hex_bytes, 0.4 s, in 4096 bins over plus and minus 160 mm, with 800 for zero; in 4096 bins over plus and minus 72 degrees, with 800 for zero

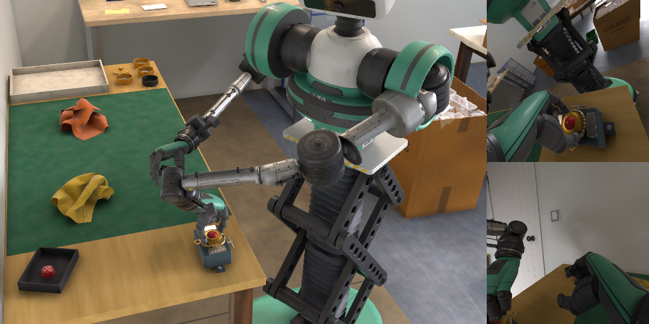R -179 846 1242, 2 57 -82, -80 -48 -35, 21, tips 15 22 124, 15 73 126, 6 43 74, -10 40 66, -22 39 60. L -57 921 1132, 0 100 2, -69 1 -73, 26, tips 16 -20 124, 15 -76 125, 6 -45 63, -10 -42 56, -22 -42 51. Base. Camera 983, 1 53 85, 100 -2 0

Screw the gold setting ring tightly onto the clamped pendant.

800800800800800800C808008008008008008008008008008008008008008008008077F97C07F9802552B328038B281D7F1742820800800800800800800800800800800800800
